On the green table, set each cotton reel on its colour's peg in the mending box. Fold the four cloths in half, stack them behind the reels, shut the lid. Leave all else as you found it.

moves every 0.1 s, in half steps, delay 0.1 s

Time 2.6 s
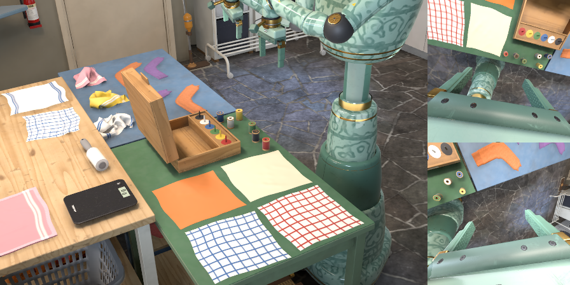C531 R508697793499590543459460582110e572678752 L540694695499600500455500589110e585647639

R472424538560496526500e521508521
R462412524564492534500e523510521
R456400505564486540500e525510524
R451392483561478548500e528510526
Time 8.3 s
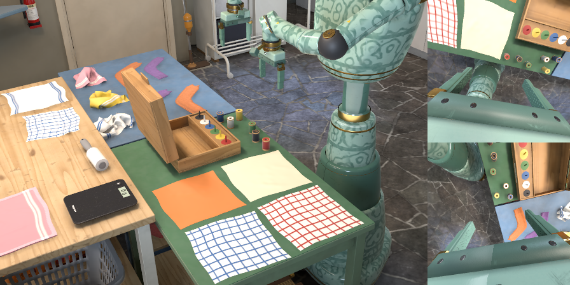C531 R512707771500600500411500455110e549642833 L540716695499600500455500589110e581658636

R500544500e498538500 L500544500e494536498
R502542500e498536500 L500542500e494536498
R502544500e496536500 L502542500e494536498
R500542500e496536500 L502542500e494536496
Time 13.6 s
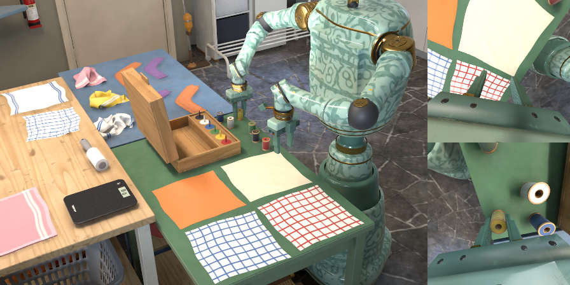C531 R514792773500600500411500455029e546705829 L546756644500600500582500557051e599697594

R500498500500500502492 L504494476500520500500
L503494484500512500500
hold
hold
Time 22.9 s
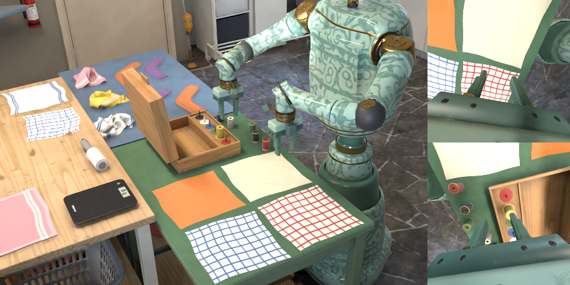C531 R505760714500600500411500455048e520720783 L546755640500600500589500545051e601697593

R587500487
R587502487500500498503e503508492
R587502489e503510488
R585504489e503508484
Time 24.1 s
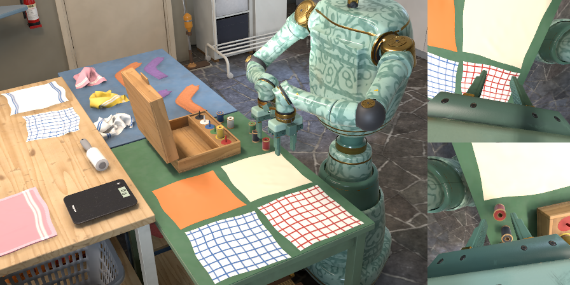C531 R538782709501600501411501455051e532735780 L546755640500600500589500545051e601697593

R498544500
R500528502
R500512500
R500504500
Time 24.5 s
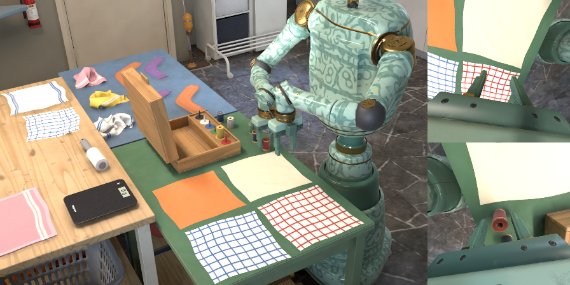C531 R538791710501600500411501455051e537739781 L546755640500600500589500545051e601697593

hold
hold
R500498500500500502473
hold
hold
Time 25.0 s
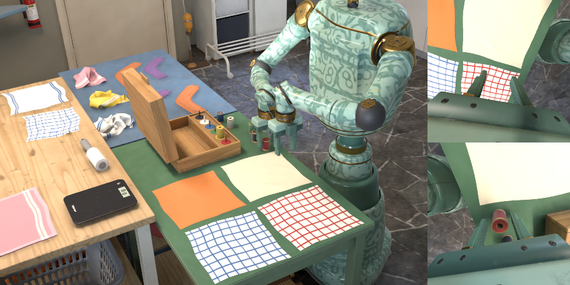C531 R537791709500600500411500455032e537739781 L546755640500600500589500545051e601697593

hold
hold
hold
R500500502500500500490
hold
hold
R502500500
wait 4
R500492500
R500484500
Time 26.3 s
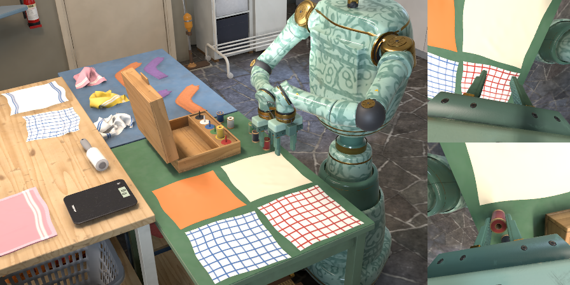C531 R538791709500600500411500455029e537739781 L546755640500600500589500545051e601697593

R500468500
R502454500
R502436502
R502424502500500498500
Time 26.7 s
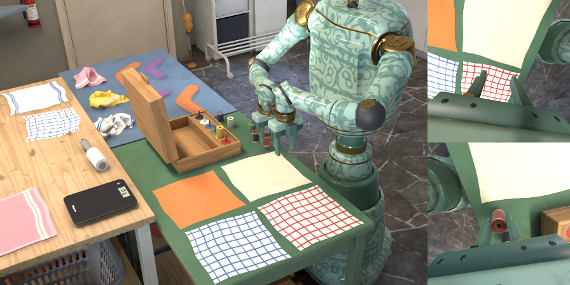C531 R538784709499600500411500455029e533736781 L546755640500600500589500545051e601697593

R502418500
R498416500
R482422499e457448487
R462432496
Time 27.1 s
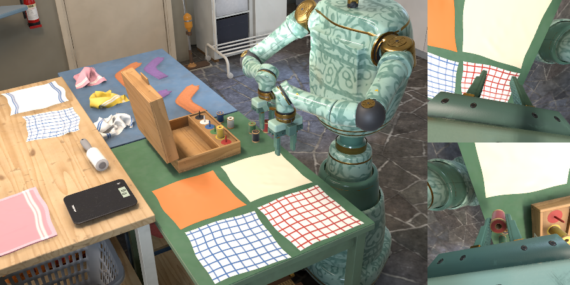C531 R537767709500600500411500455029e523725779 L546755640500600500589500545051e601697593

R440454492
R423478489
R415492489e496498494
R416498491e501504490
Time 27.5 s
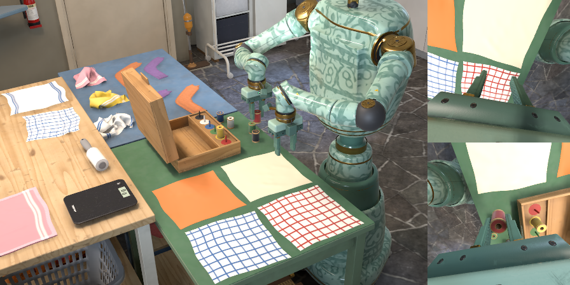C531 R526759708501600500411501455029e519720778 L546755640500600500589500545051e601697593

R416500491e499504486
R417500489e499502480
R419510489e502508476
R426520491e508514474
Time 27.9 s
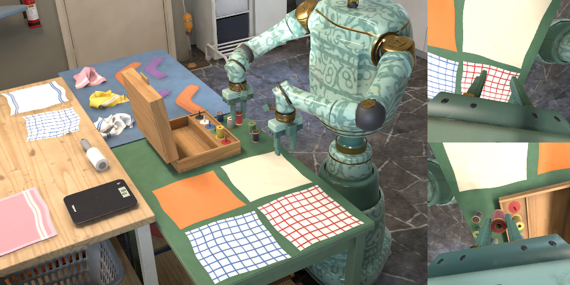C531 R506759705501600500411501455029e519721773 L546755640500600500589500545051e601697593

R454536495
R480542497
R496538500
R500524500
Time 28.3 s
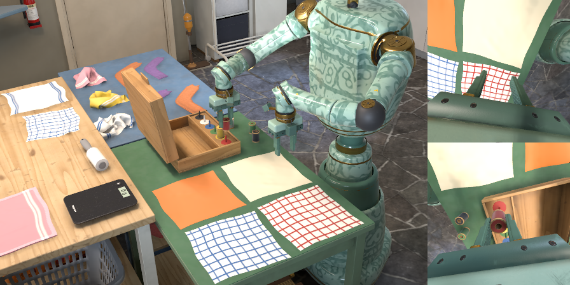C531 R498766704501600500411501455029e522725770 L546755640500600500589500545051e601697593

R500510500500500502500
hold
R502500500
hold
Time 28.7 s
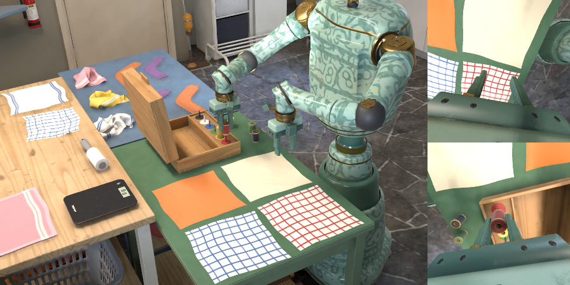C531 R498769704500600500411500455029e523726770 L546755640500600500589500545051e601697593

hold
R500504500
R500508500
R500510502
R502510502
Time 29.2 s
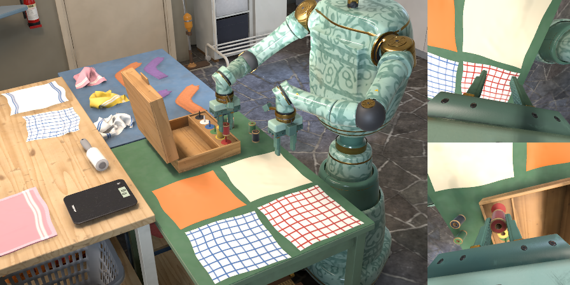C531 R498770704500600500411500455029e523727770 L546755640500600500589500545051e601697593

R502512500
R500512500
R500510500
R500510500
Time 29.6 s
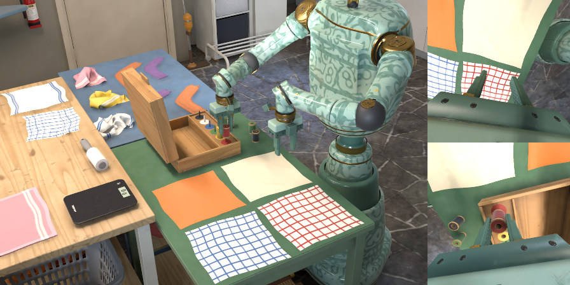C531 R498772704500600500411500455029e524728770 L546755640500600500589500545051e601697593

R502510500
R502510500
R500510500
R500512500
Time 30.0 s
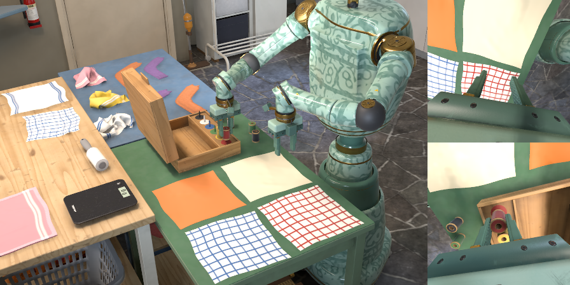C531 R498775704500600500411500455029e525729770 L546755640500600500589500545051e601697593

R500512500e508512497
R502510500
R502510500
R500510500
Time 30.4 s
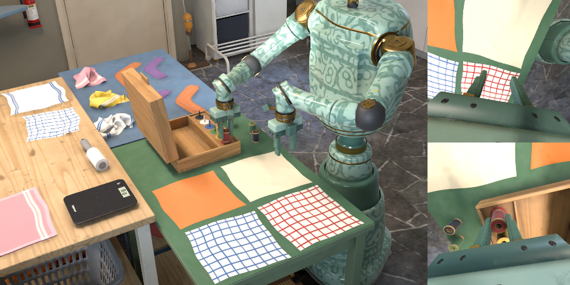C531 R498777704500600500411500455029e526731770 L546755640500600500589500545051e601697593

R500512502
R500510500
R500498500
hold
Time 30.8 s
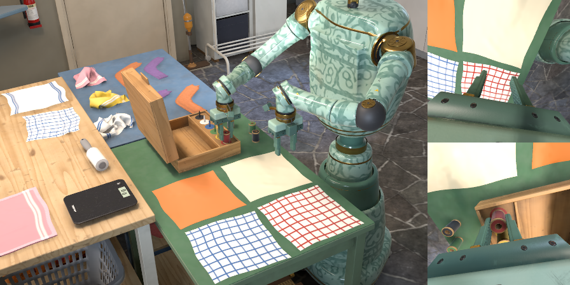C531 R498779704500600500411500455029e527731769 L546755640500600500589500545051e601697593

hold
hold
hold
hold
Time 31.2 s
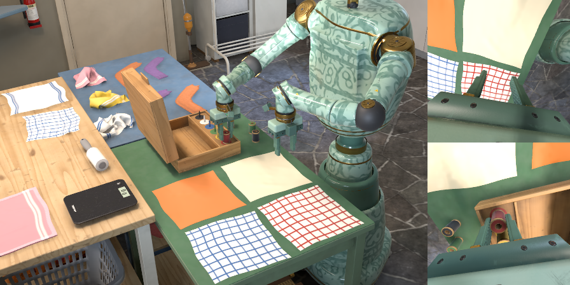C531 R498779704500600500411500455029e527731769 L546755640500600500589500545051e601697593

R500500502500500500514
hold
hold
R502496500
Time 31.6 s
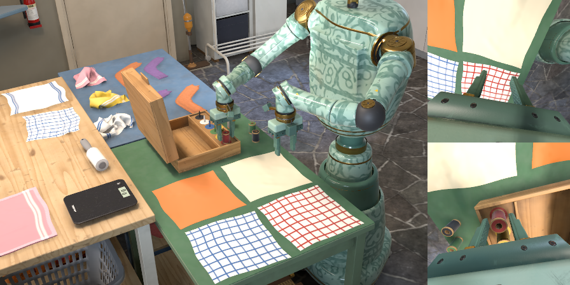C531 R498779704500600500411500455043e527731770 L546755640500600500589500545051e601697593

R502488500
R500474500
R500458500
R502448500500500500503
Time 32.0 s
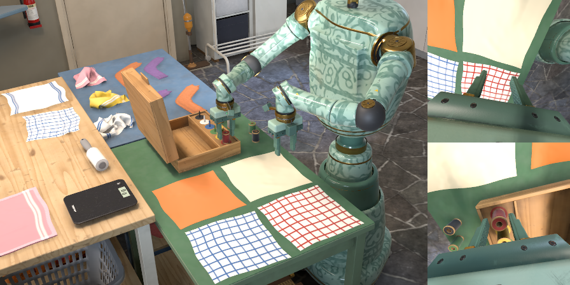C531 R498776704500600500411500455043e526730770 L546755640500600500589500545051e601697593

R502454500
R502466500
R500482502
hold
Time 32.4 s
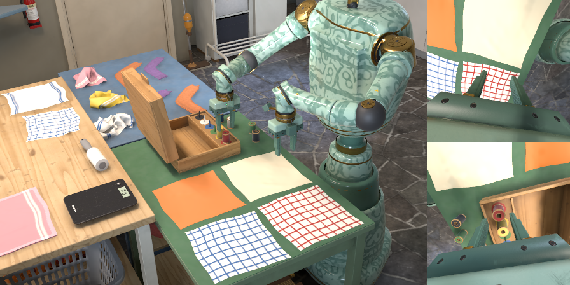C531 R498766704500600500411500455046e522725771 L546755640500600500589500545051e601697593

hold
hold
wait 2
R508498506
R513498515
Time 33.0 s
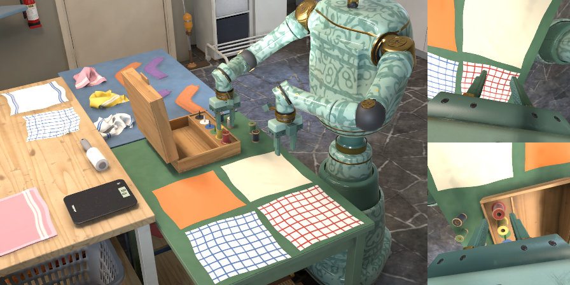C531 R498766705500600500411500455046e522725771 L546755640500600500589500545051e601697593

R524498532
R535496546
R544496559e514500565
R548496565500500500503e518500571
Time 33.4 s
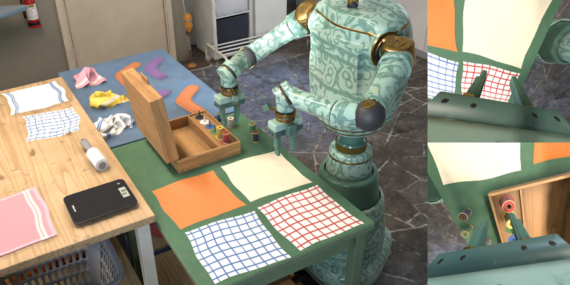C531 R503766712500600500411499455046e523725778 L546755640500600500589500545051e601697593

R552498569e519494575
R552496569e521488575
R552496569e523484574
R552498567e528482572
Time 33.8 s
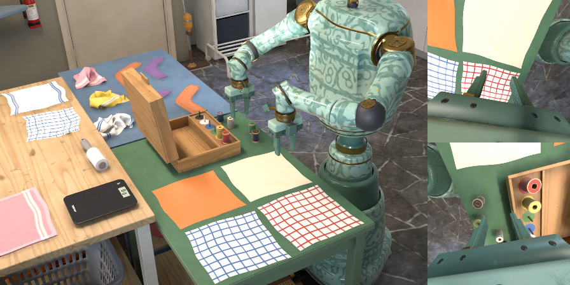C531 R515765728499600500411499455049e528723797 L546755640500600500589500545051e601697593

R552504567e534484572
R550512565500500498503
R539538553
R526560538
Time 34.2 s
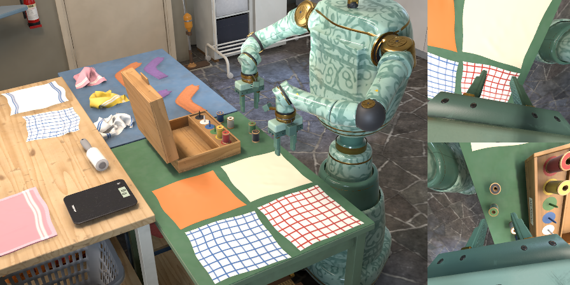C531 R525768740500600499411499455052e536721811 L546755640500600500589500545051e601697593

R513578521
R504580506
R500574500e533540492
R500564500
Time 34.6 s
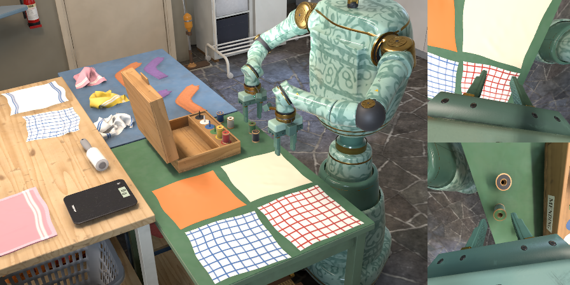C531 R526784743501600500411500455052e544727813 L546755640500600500589500545051e601697593

R500546500
R500528500
R500512500
hold
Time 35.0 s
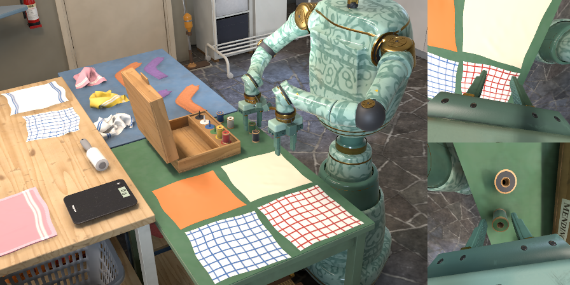C531 R526791743500600500411500455052e546730812 L546755640500600500589500545051e601697593

hold
R502498500500500502471
hold
hold
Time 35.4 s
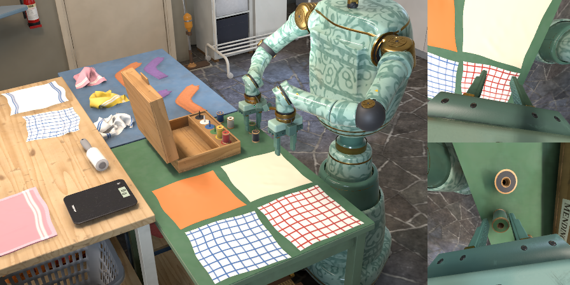C531 R526791743500600500411499455030e546730812 L546755640500600500589500545051e601697593

hold
hold
R500500500500500500492
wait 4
R500492500
R500484500
R500470500
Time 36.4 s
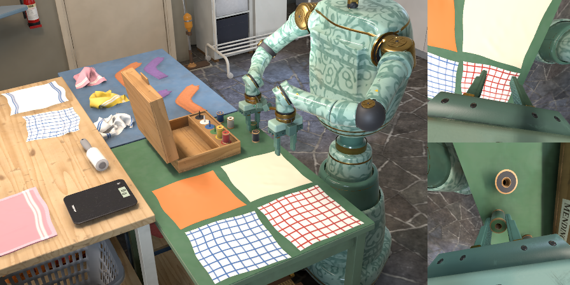C531 R526791743500600500411500455029e546730812 L546755640500600500589500545051e601697593

R502458500
R502442500
R502430502
R502424500
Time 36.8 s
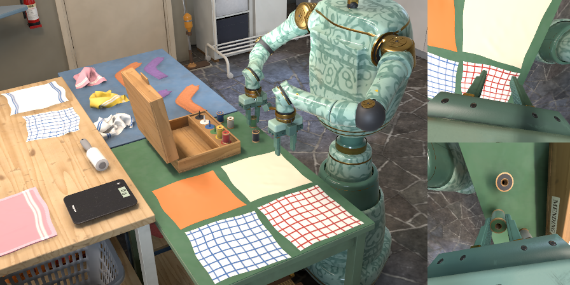C531 R526780743499600500411499455029e542725814 L546755640500600500589500545051e601697593

R500424500500500498500
R490426495
R479430491
R459450481
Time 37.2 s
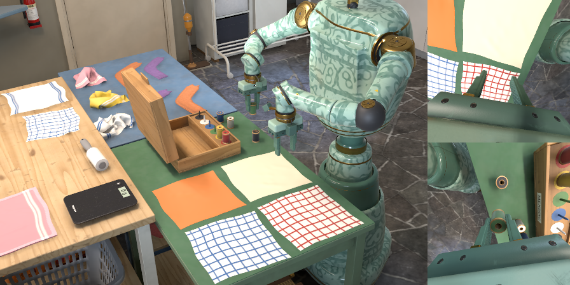C531 R525765742499600500411499455029e534717813 L546755640500600500589500545051e601697593

R442474474e470502462
R432488470e475514454
R430496470
R430498470
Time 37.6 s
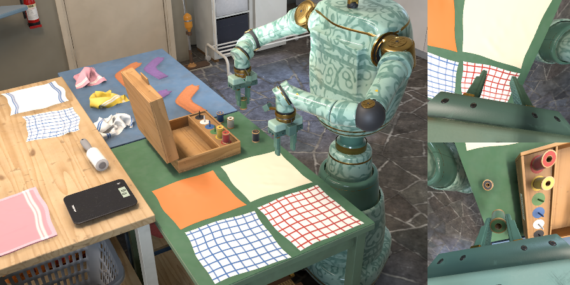C531 R513759737501600500411500455029e529718805 L546755640500600500589500545051e601697593

R428500469
R428500469
R428500469502500502500e481510445
R432508472e486516443
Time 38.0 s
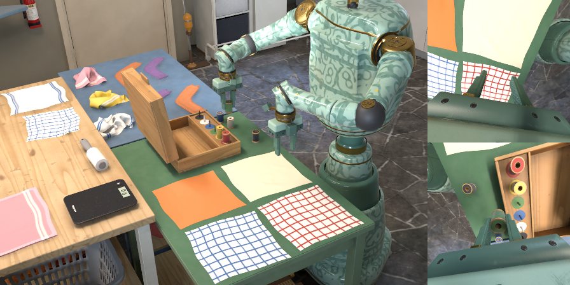C531 R497760731501600500411501455029e524719794 L546755640500600500589500545051e601697593

R440520474
R461532484
R482538493
R496534500
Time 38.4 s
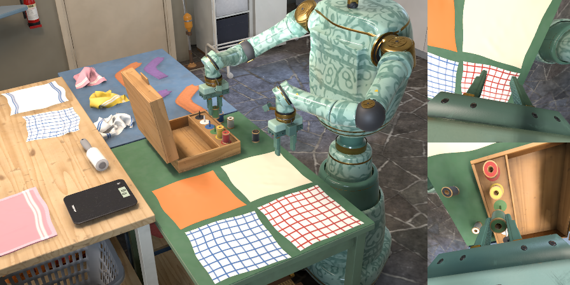C531 R487764726501600500411501455029e523724786 L546755640500600500589500545051e601697593

R500522502
R500510500
hold
hold
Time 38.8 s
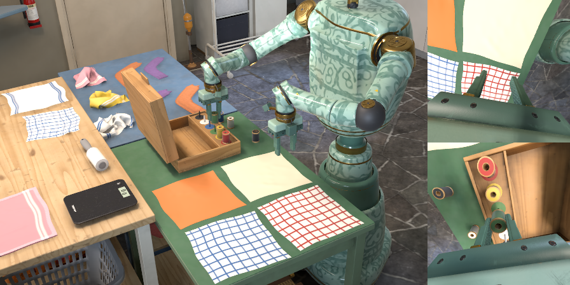C531 R487769726500600500411500455029e524725786 L546755640500600500589500545051e601697593

hold
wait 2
R502504502
R502508502
R500510500
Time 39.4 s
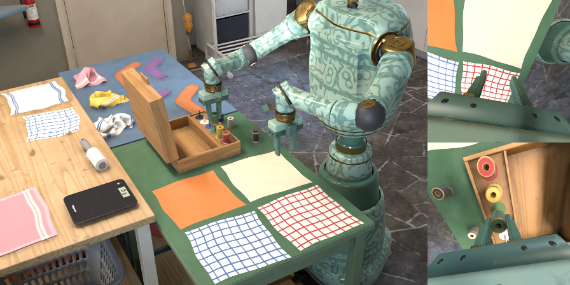C531 R487769726500600500411500455029e525725786 L546755640500600500589500545051e601697593

R500510500
R500512500
R500512500
R500510500
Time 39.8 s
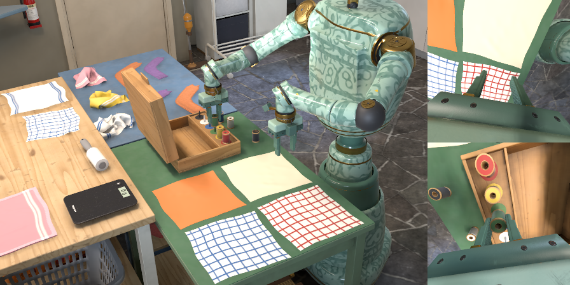C531 R487772726500600500411500455029e526727785 L546755640500600500589500545051e601697593

R502510500
R502510500
R502512500
R500510500
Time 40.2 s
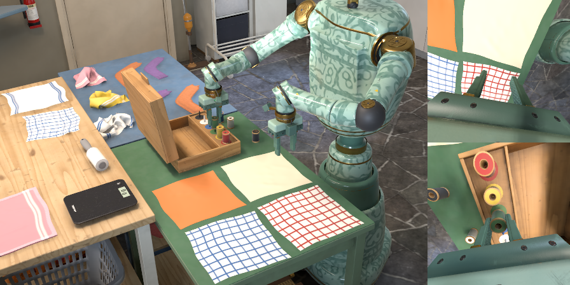C531 R487774726500600500411500455029e526728785 L546755640500600500589500545051e601697593

R500510500e508510495
R500510500
R500512500
R502512500
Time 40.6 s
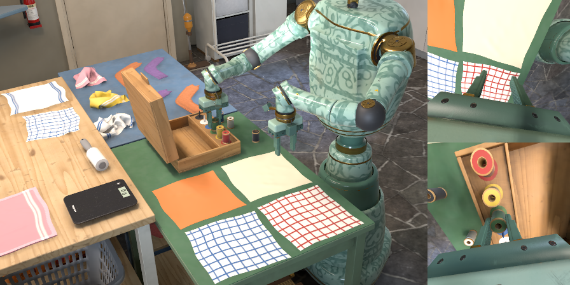C531 R487777726500600500411500455029e528730784 L546755640500600500589500545051e601697593

R500510500
R500510502
R500510500
hold
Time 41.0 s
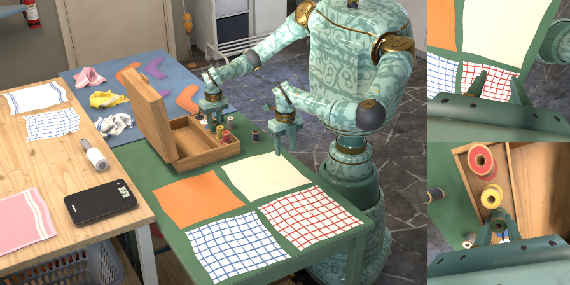C531 R487779726500600500411500455029e528730784 L546755640500600500589500545051e601697593

R500500500
hold
hold
hold
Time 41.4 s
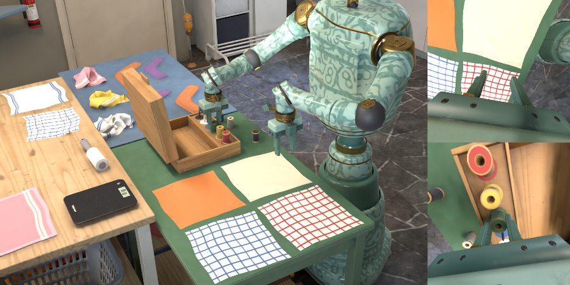C531 R486779726500600500411500455029e528730784 L546755640500600500589500545051e601697593

hold
hold
R502500500500500500515
hold
hold
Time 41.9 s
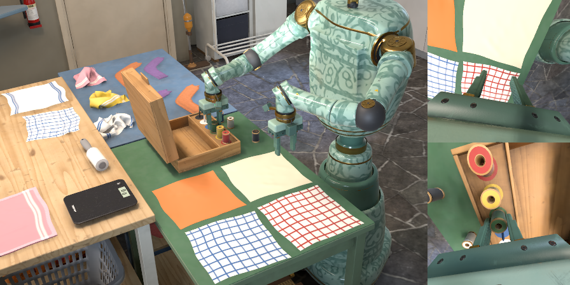C531 R487779726500600500411500455043e528730784 L546755640500600500589500545051e601697593

R500496500
R500486502
R502472502
R502458500
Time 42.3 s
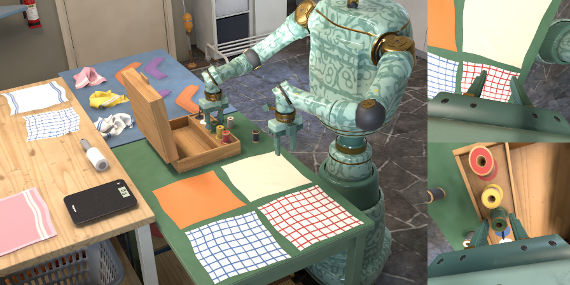C531 R487776726500600500411500455044e527729785 L546755640500600500589500545051e601697593

R502448498
R502452500
R502464502
R500482500
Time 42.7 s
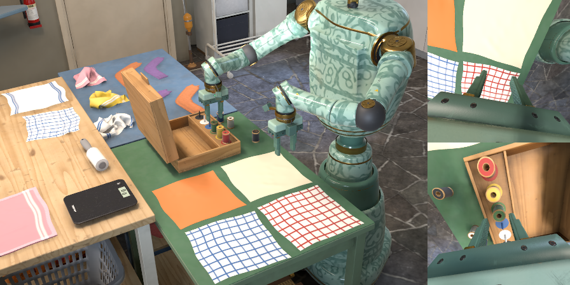C531 R487767726500600500411500455044e524725786 L546755640500600500589500545051e601697593

R500494500
hold
hold
R501498508500500500503
R503498520
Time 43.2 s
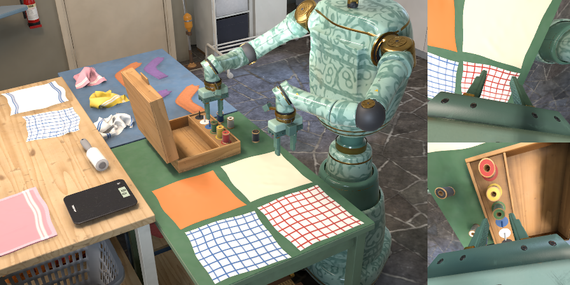C531 R487766726500600500411500455044e524724786 L546755640500600500589500545051e601697593

R506498536
R509496553
R512496567
R513496577e528490568
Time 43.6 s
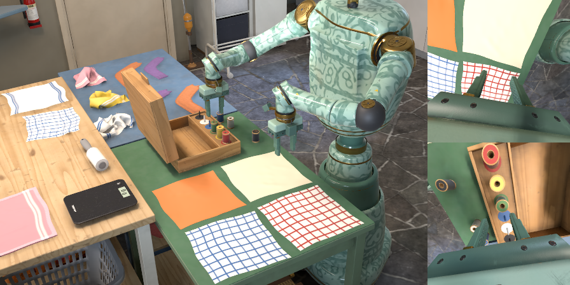C531 R488766735500600500411500455047e527722796 L546755640500600500589500545051e601697593

R513496579
R513496579500500500504
R511496579
R511496579
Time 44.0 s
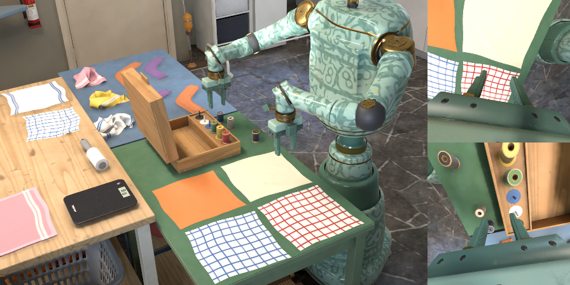C531 R491765751499600500411499455051e533718811 L546755640500600500589500545051e601697593

R511506579e538474561
R511520573e541482551
R509542555
R506562536
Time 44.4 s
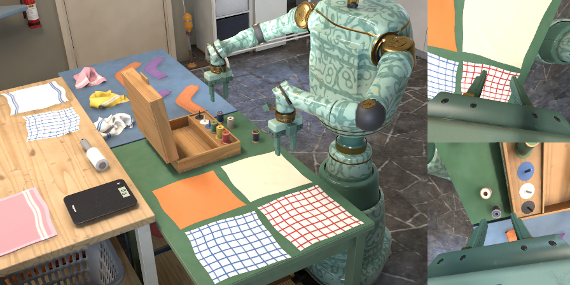C531 R493766765500600500411500455051e539714820 L546755640500600500589500545051e601697593

R503574518
R500576506
R500570500
R502562498e515540479
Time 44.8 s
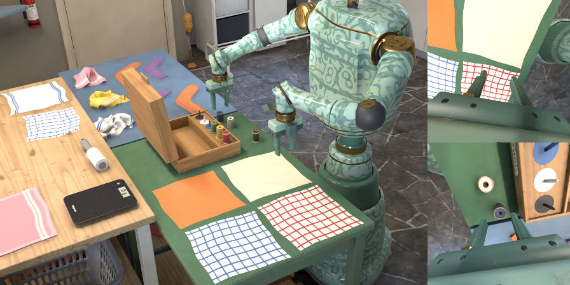C531 R493783770500600500411500455051e545721819 L546755640500600500589500546051e601697593

R502544498
R500526500
R500512500
hold
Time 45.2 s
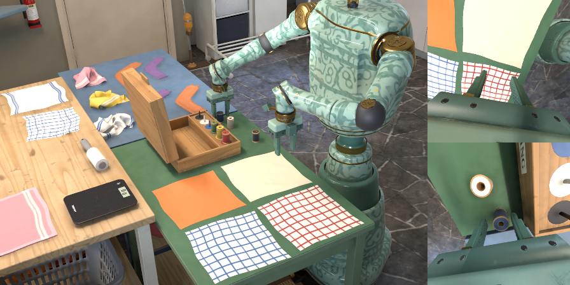C531 R493791770500600500411500455051e547726817 L546755640500600500589500545051e601697593

hold
R500498500500500500473
hold
hold
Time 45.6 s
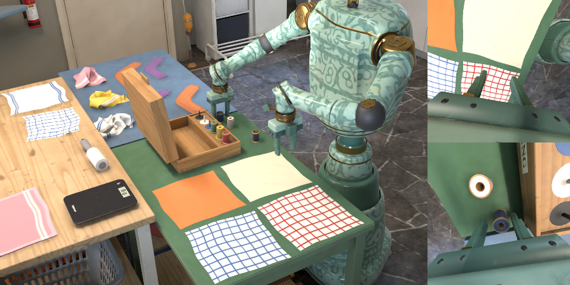C531 R493791770500600500411500455029e547726817 L546755640500600500589500545051e601697593

hold
hold
R502498500500498500492
hold
hold
